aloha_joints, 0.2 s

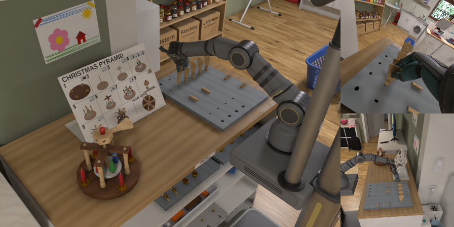R joints -9 51 0 61 -45 63 125, 657 -22 115, 34 1 -94, 1 -100 0, 0, tips 13 36 104, 19 47 105, 4 45 105. Torso joints 584. Base. Camera -309 976 971, 56 -54 -63, -69 -72 1
[-0.154, 0.897, 0.002, 1.058, -0.791, 1.099, 2.175, 0.00, 0.013, 0.036, 0.104, 0.019, 0.047, 0.105, 0.004, 0.045, 0.105, 0.584, 0.000, 0.000, 0.000]

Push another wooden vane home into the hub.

[-0.073, 0.744, 0.098, 1.215, -0.753, 0.996, 2.162, 0.00, 0.014, 0.051, 0.099, 0.018, 0.040, 0.102, 0.004, 0.038, 0.101, 0.584, 0.000, 0.000, 0.000]
